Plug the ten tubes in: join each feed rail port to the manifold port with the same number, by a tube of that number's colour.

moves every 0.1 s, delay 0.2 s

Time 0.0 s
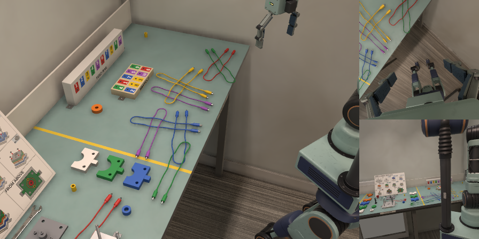C543 R581689551500600500582500557138e625603476

hold
B502501504
B507504514
B513509527
B519514540
B524518552
B529521562
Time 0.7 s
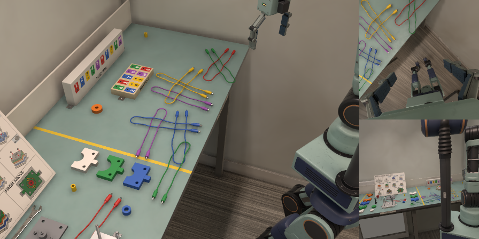C543 R569689548499600500578501563138e618603477

B532524568
B534525571
B534526573
B534526574
B532524570
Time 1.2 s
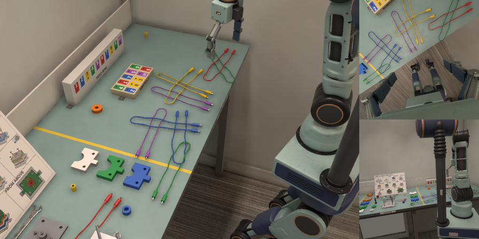C543 R526689533500600500559500581138e592603477

B529521563
B525519555
B520515544
B515511532
B509506519
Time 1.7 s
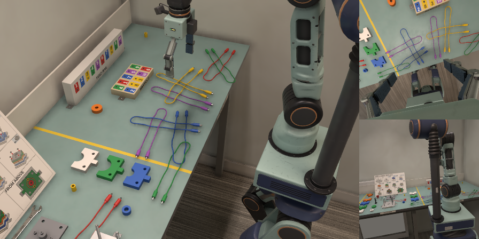C543 R496689512500600500540500592138e574603472

hold
hold
R505505501500500500460 B500500500
R508512501500500499460
R513521503499499496460
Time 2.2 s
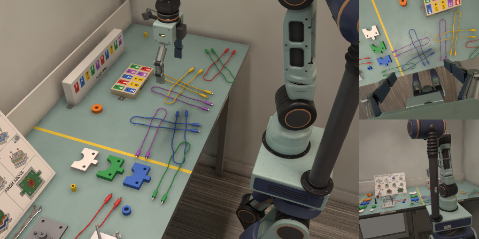C543 R491690507500600500535500594138e568603470

R518529505498498492460
R520537506496497484460
R521543506494495476500
R519546506493494474500
R519547505493494474500
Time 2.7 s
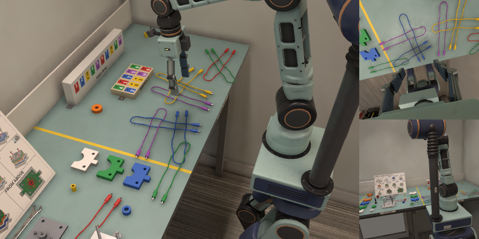C543 R500707509524597495530498595080e554606472

R518547505493495474500
R515548505492495475500
R510545503493496481468
R508539502496498487500
R505527501499499494500
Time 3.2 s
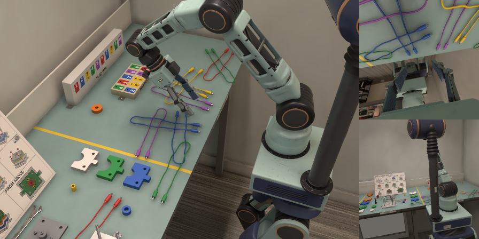C543 R508731512563576487520500598081e525623479

R502518501
R501508500
hold
R499500500
hold
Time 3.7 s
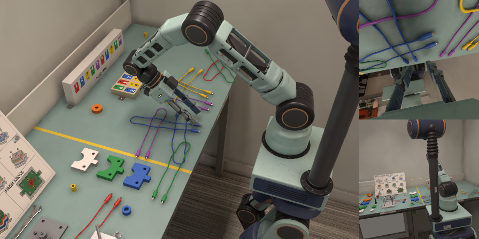C543 R510742512570570487519500598049e514634482

hold
hold
R499503497500497500474
R497507495500495500500
R498512495500495500500
R499516497
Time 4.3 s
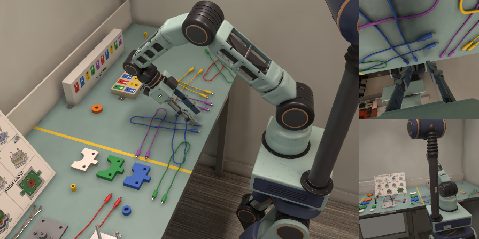C543 R509743511570571489516500599042e514635481

R499514499
R499509500
R500504500
hold
hold
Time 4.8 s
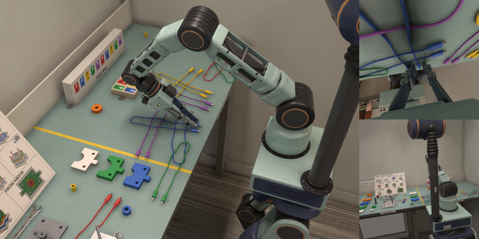C543 R509749510570570491513500599023e511638481

R500501500500499500478
hold
R501500500
hold
hold
hold
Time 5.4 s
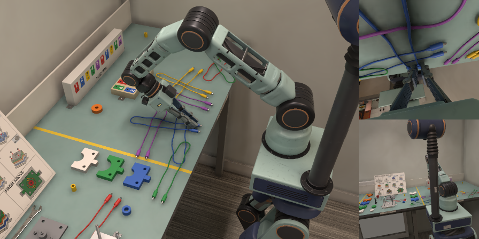C543 R509749510570570491512500599011e511638481

hold
hold
R500494500
R500485502
R503474505501501501500
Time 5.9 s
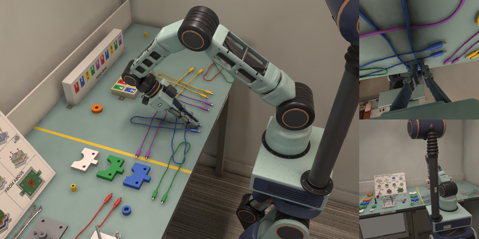C543 R509748510570571491512500599011e512637481

R506463510502501503500
R511457519504501508500e533465494
R515454527507502512500
R513454532509504516500
R506457534511504519500
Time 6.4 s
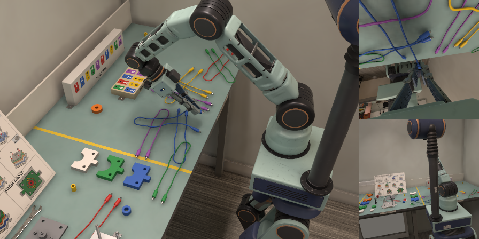C543 R512730517563577494514496599011e527621479

R491459532511504520500
R476460528511504520500
R464466522510504520500
R458473517510505520500
R453480516510505521500
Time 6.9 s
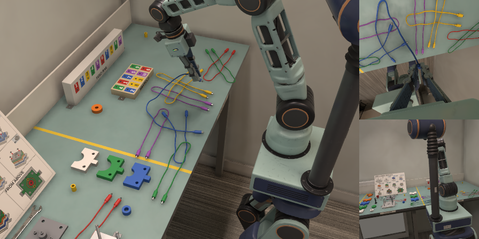C543 R510709532534594505524486596011e548609477

R451488517509505522500
R450499518508504522500
R450507519508504523500
R451516518508505523500
R453522517507505523500
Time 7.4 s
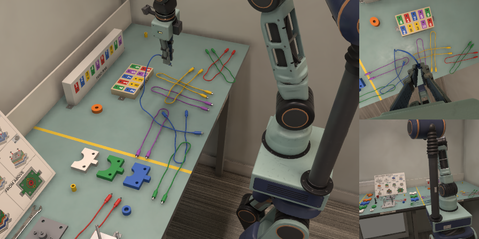C543 R484700541497598519539483590011e553607475

R454527517507504524500
R456531517506503524500
R462536515505503521500
R469541513505503518500
R483544508503502513500
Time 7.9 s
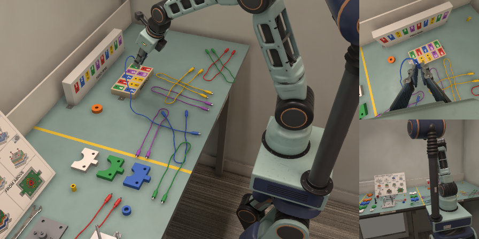C543 R456714552456583533553494585011e544611482

R496542502501501507500
R501532499
R501522498500500501500
R501511499
hold
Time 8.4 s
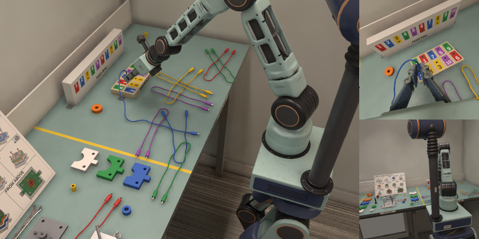C543 R449733554444574538556500583011e540618497

hold
hold
R498503497
R497506495
R498506496
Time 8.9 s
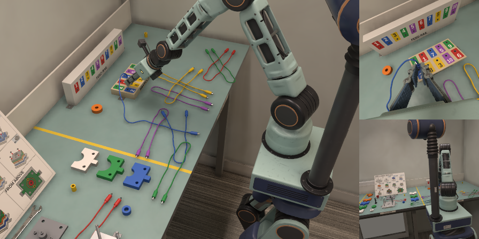C543 R450735554444573538556500583011e540619498

R500505498
R500504500
R500504500
R500505500500500499500
R501507500499500498500
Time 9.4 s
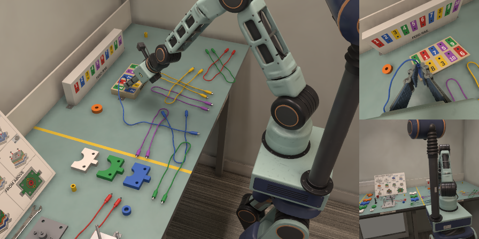C543 R449738553444573538556500583011e538620498

R501508499
R501509499
hold
hold
R502513499498499497500
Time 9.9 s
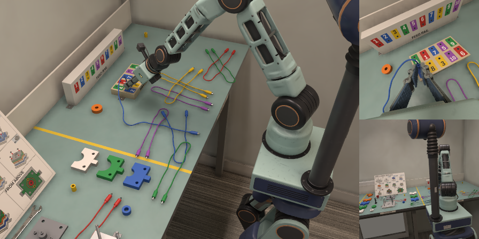C543 R449738553444573538556500583011e538620498

R502518499497499497500
R502521498497500497500
R502525498496500495500
R502527498
R503527497
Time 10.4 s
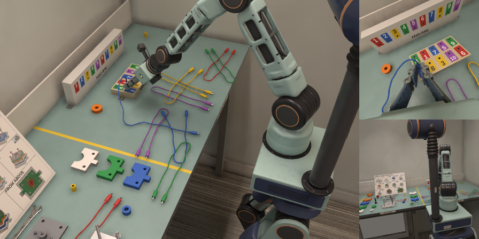C543 R449739553443573538556500583011e537621500

hold
R503521497
R502515498497500496500
R502509499498500498500
R501503499499500499500
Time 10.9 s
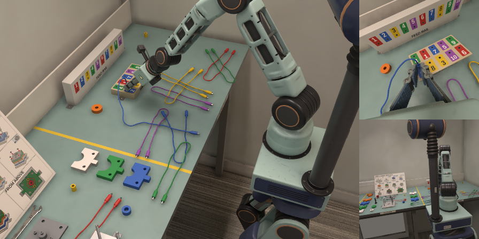C543 R449740553443573538556500583011e537621500

R500499499500500500500
R500498499
hold
hold
R500500500
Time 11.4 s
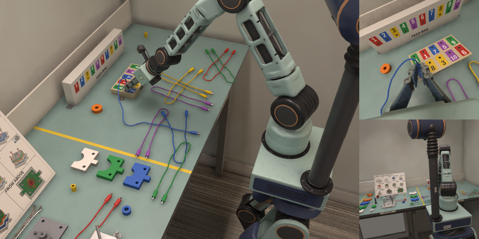C543 R449740553443573538556500583011e538621500

hold
hold
hold
R500500500500500500511
hold
hold
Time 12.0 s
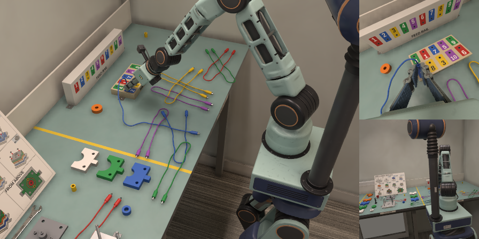C543 R449740553443573538556500583011e537621500

R501500500
R501497499
R501491499
R502483498
R504472497498500499500
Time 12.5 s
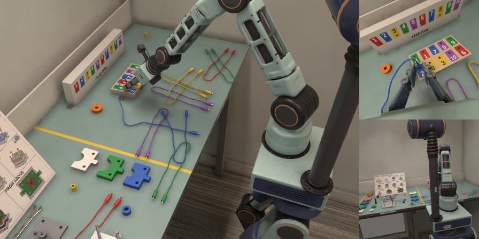C543 R449739553443573538556500583022e538621500

R506462497494499498500
R506454497488497497500
R509449499483497494500
R512449499481497490500
R520457499481497485500
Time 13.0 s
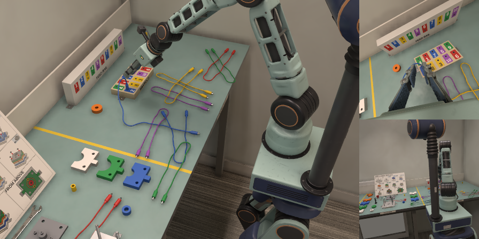C543 R452717551447581524554511584022e549612492

R534474502483498481500
R545491505485499479500
R549503506485499478500
R548511506486499477500
R546517504486499476500
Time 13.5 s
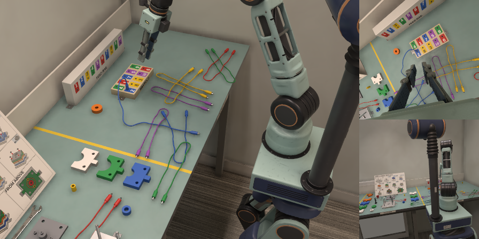C543 R471704552477597495556517581022e548614496

R545521503486499476500
R544524503487498475500
R542527502488498475526
R540530500488498475500
R539533500488498475500
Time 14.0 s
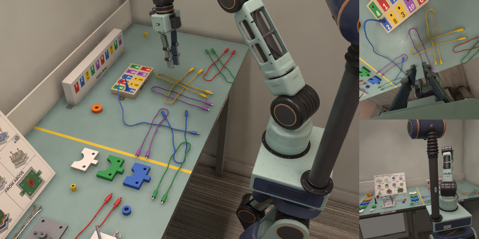C543 R495716554522593472560510579024e536628510

R538536500489499476500
R534536499491499480500
R529534499494499487500
R520529500498499494500
R512522500
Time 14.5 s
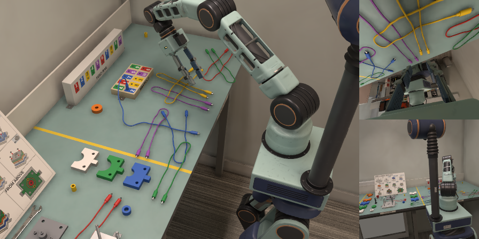C543 R514734555555572457560501580048e525648521

R505514499
R501506500500500500500
hold
hold
hold
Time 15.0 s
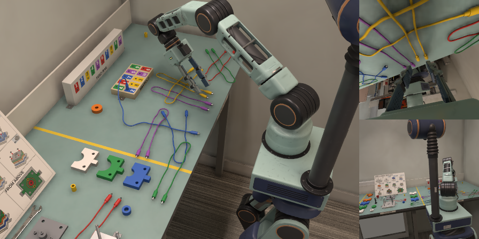C543 R518741555557571457560500580048e525651522

R500500500500500500474
hold
hold
hold
hold
hold
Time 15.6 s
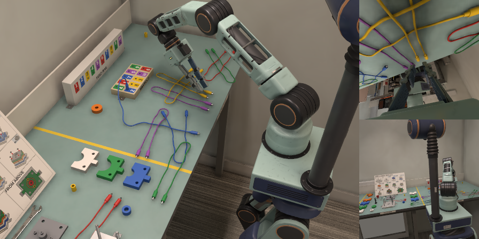C543 R518741555557571457560500580022e525651522

R500502499
R501505499
R501510499
R501515499
R501516499
R500512500
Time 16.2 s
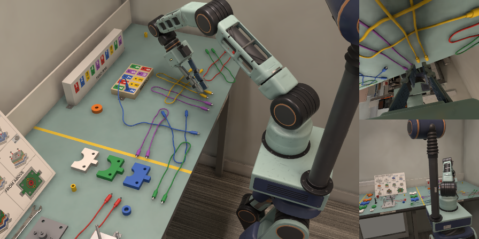C543 R518744554557571457560500580022e524652523

R500507501
R500503500
hold
hold
R500501500500500500490
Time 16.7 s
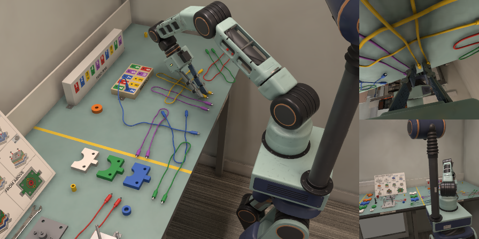C543 R518748554557571457560500580022e524654524

R500501500500500500490
R500500500501500500490
R501500500500500500486
hold
R500500500500500500500
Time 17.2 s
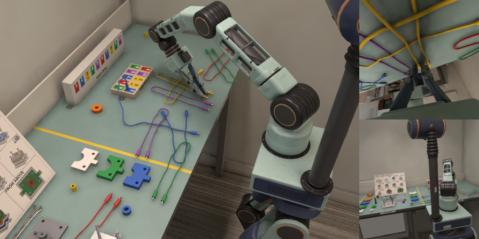C543 R518749554556571458560500580012e524654523

hold
hold
R499493501
R499485501
R497473503501500501500
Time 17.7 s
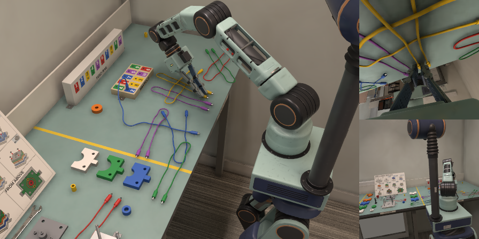C543 R518748554556571457560500580011e524653523

R494463505502500503500
R490453507505500507500
R487447510508500512500
R486445511510499516500
R484446512512499518500
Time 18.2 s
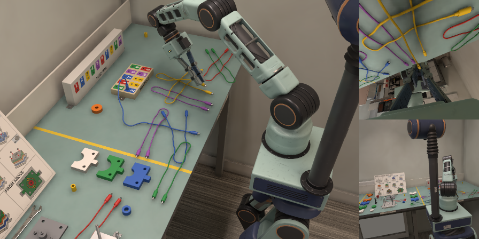C543 R514729557550578462560500580011e530639518

R483447513513500519500
R480448514513500519500
R477452514513499519500
R471457515513499519500
R462468514513499519500
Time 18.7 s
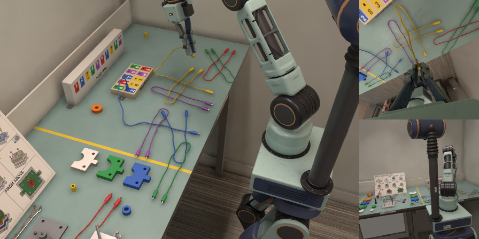C543 R505699564520597483558503581011e545619505

R455484513514499519500
R452505509514500519500
R453522505514500520500
R455533502515499520500
R456537502515499519500
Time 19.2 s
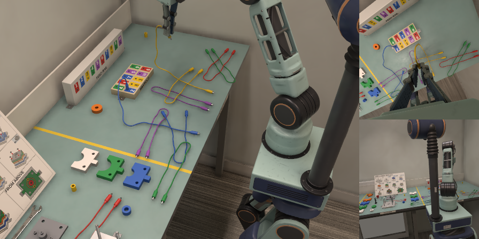C543 R482691570484598507556503583011e550613497

R459540501514499519500
R463545501514499519500
R471551501513499518500
R480554500511499515500
R491551500508500510500
